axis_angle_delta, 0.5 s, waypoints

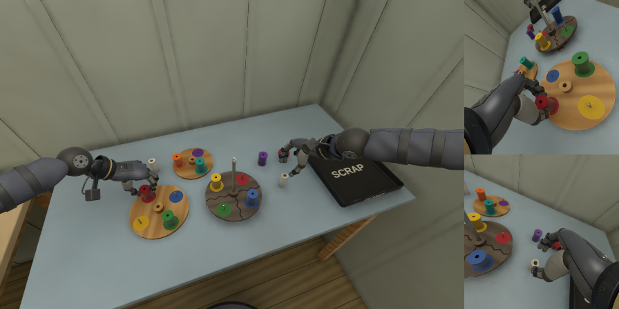R 545 -179 114, -9 29 -95, 96 28 0, 42, tips 15 18 125, 23 75 126, 7 76 126, -10 41 65, -21 39 60. L 494 285 49, 1 0 -100, -49 87 -1, 26, tips 15 -26 124, 24 -66 125, 6 -67 125, -10 -43 56, -22 -42 51. Base. Head 0 48. Camera 129 0 631, 67 0 -74, 0 -100 0

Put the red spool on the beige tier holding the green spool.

right position: 0.0 0.0 0.0; gripper: 4.2; thumb: 0.0 0.0 0.0; index: 0.0 0.0 0.0; middle: 0.0 0.0 0.0; ring: 0.0 0.0 0.0; little: 0.1 0.0 0.0
left position: 0.0 0.0 0.0; rotation: -0.51 0.75 -0.42 0.4; gripper: 3.4; thumb: 0.0 0.5 0.0; index: 0.0 -0.5 0.0; middle: 0.0 -0.5 0.0; ring: 0.0 0.0 0.0; little: 0.0 0.0 0.0
base: 0.0 0.0 0.0
